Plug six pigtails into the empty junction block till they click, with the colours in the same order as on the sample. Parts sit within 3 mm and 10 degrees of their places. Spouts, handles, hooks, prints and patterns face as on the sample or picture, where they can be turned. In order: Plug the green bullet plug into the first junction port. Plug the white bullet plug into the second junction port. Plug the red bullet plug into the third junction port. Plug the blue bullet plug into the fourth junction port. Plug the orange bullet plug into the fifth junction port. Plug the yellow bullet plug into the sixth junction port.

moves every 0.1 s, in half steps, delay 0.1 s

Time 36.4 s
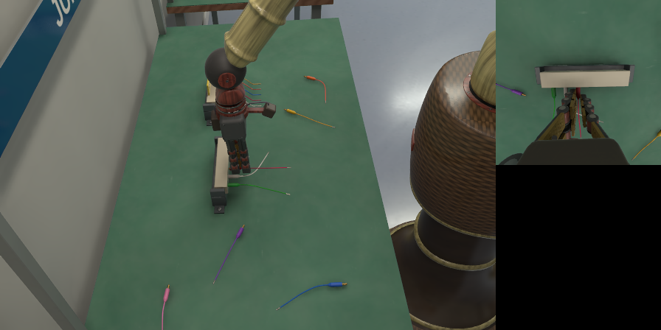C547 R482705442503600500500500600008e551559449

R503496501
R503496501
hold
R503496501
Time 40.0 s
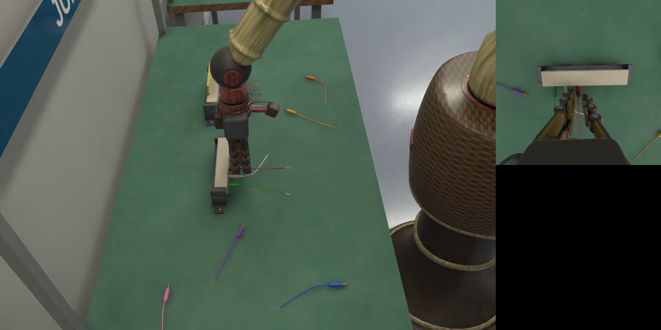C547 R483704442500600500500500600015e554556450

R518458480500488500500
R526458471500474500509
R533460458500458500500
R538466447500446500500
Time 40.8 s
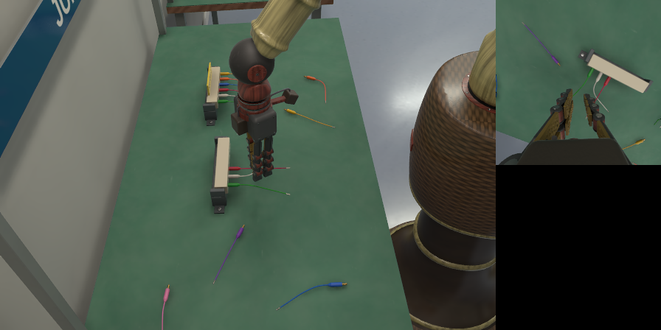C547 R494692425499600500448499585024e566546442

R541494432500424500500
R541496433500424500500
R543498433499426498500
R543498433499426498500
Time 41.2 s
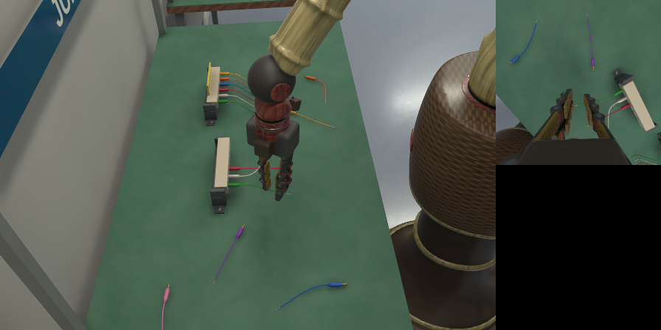C547 R503691411499600501411499545024e570544435

R543498431498424501500
R543498431498424501500
R543500433499426498500
R541502433499426498500
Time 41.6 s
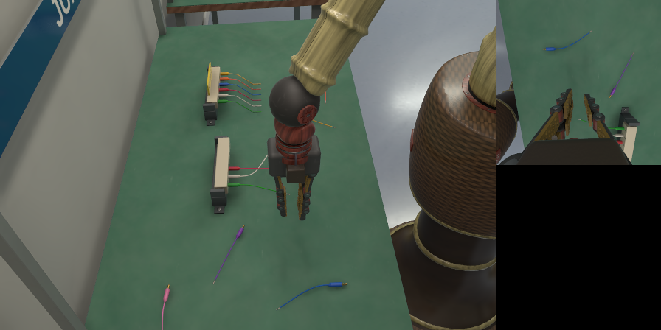C547 R511691396499600501400499491024e574544428

R541508433500426500500
R541510433498424501500
R541514438497424499500
R535516444499426498500
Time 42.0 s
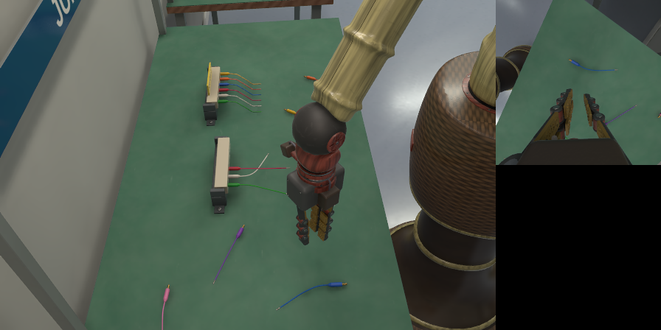C547 R520693381499600501420500440024e577545420

R529524453500426500500
R524528461498426501500
R518530474497430499500
R513530484497438499500
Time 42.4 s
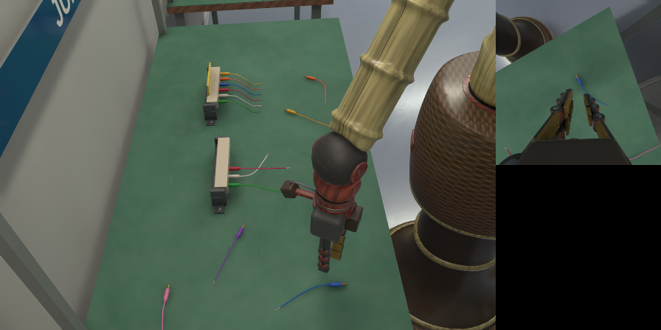C547 R525699370500600501463501407024e578548413

R506528493498452501500
R504524500500466500500
R503514501500482500500
R503508501
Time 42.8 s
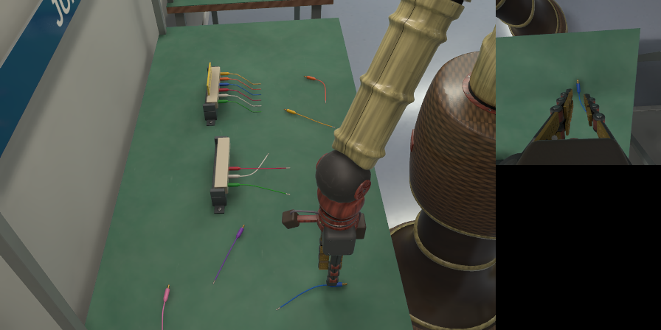C547 R527706368500600500499500400024e576553409

hold
hold
hold
R501504502
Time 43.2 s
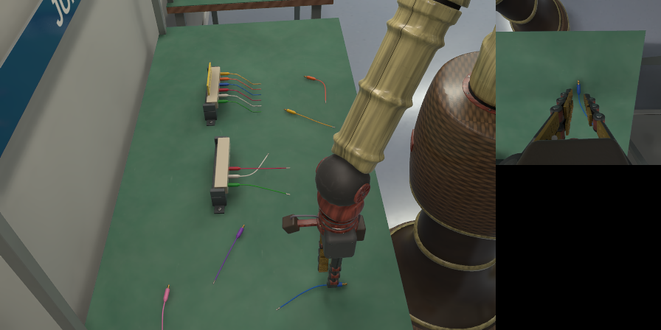C547 R527707368500600500502500400024e575554409

R500510500
R500518500500502500500
R500520500
R501520502
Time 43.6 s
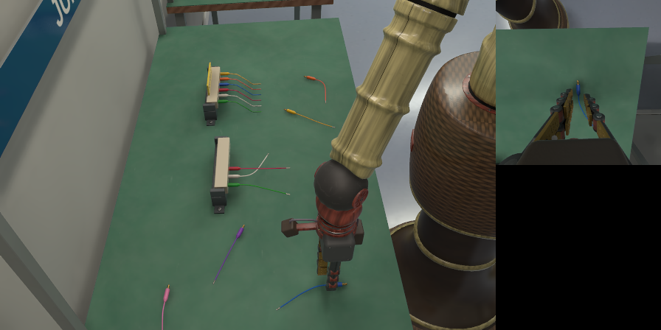C547 R526710368500600500501500400024e574555408

R501518502
R503512501
R502508499499500503476
R502502499
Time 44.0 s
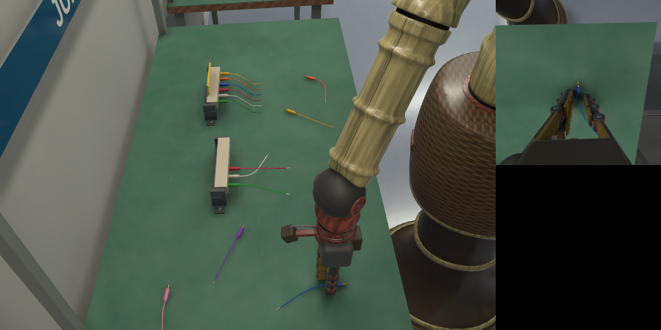C547 R526714368500600500501500400024e572558407

R503500501500500500500
R503500501
hold
hold
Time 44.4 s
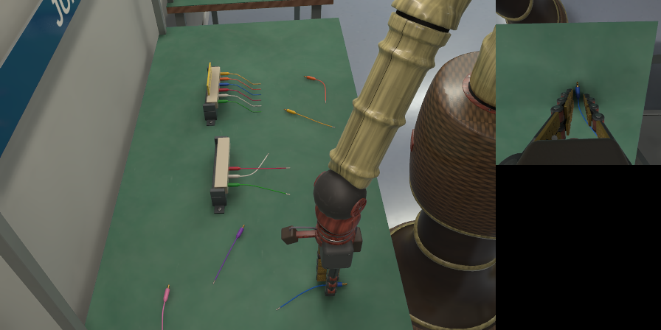C547 R526715368500600500501500400020e572559406

R501500504
hold
hold
R503492501
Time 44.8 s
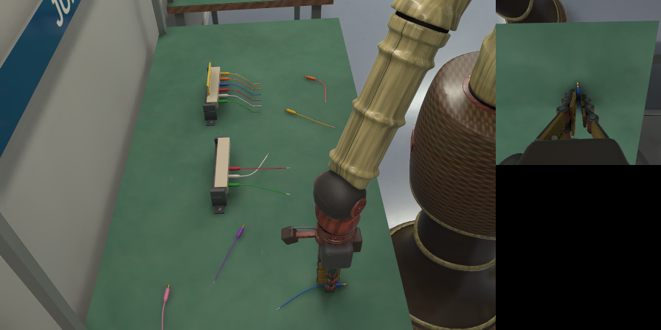C547 R526715368500600500501500400008e572559406

R501482504
R500470506
R497460514500502500500
R492456524500514500500
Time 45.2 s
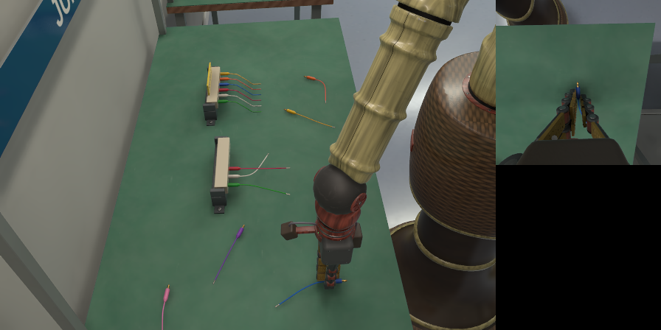C547 R526712369500600500501500400008e573557407

R487456533500526500500
R481458546500540500500
R477464558500554500500
R471470566500566500500
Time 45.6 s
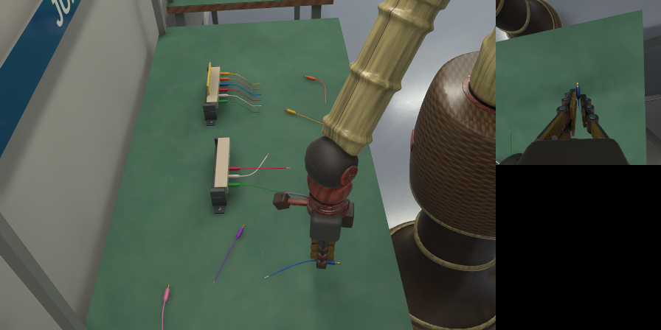C547 R522703377500600500478500402008e575551414

R469476571502572499500
R470482573502574499500
R470486573502574499500
R470488573501574502500
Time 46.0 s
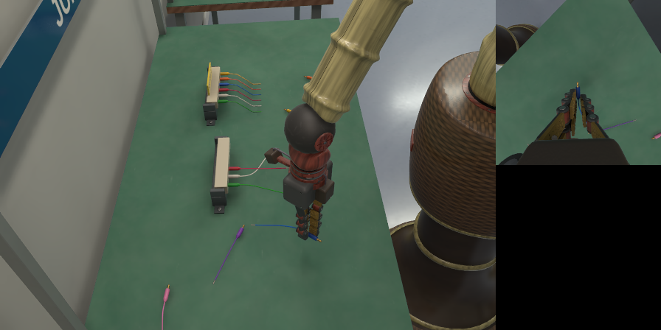C547 R516699391500600500432500427008e573548423

R468490574501576502500
R468494576501576502500
R468496574502574499500
R470496573502574499500
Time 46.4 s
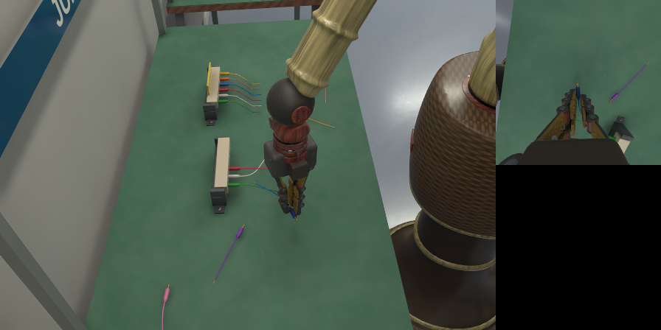C547 R508698407500600499403500474008e570547431

R470496573502574499500
R468496574501574502500
R468496574501576502500
R468496574501576502500
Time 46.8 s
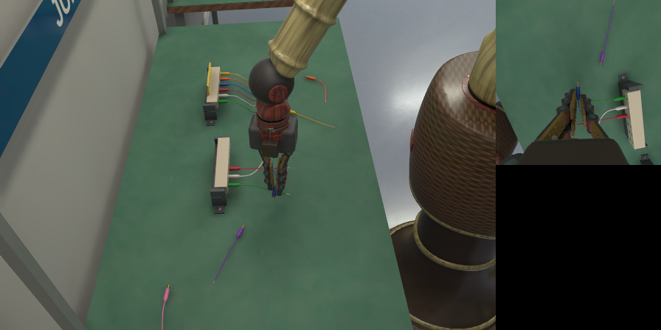C547 R501698422500600500404500528008e566547439

R470496573500574500500
R471496571500574500500
R471498566503576501500
R473502559503576501500
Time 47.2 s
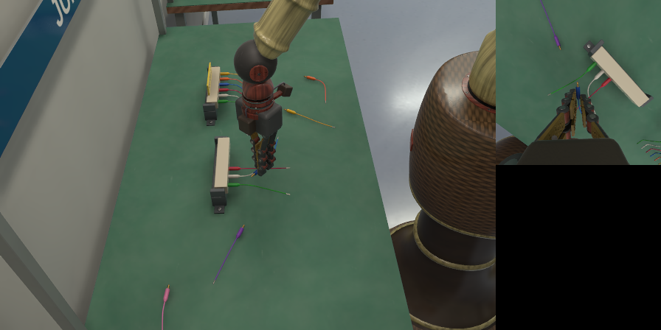C547 R495698437500600499433501574008e563549447

R476506550500574500500
R479512540500568500500
R481516530501560502500
R485518518501548502500
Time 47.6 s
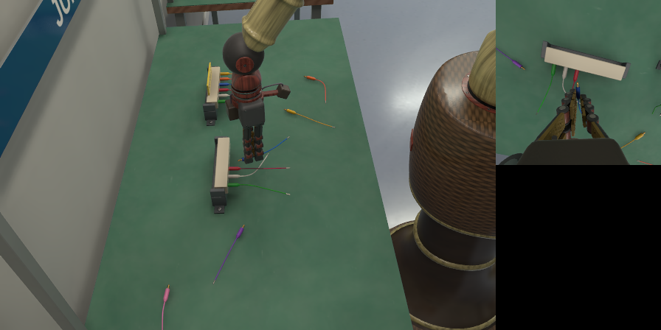C547 R489701447500600500479500598008e559552452

R490518508500534500500
R495512504500518500500
R496506501
R501502502
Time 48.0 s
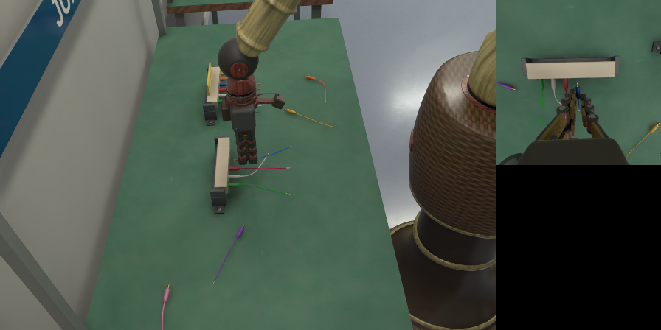C547 R487705449500600500500500600008e555555453

hold
hold
hold
R498496501
R494496500500502500500
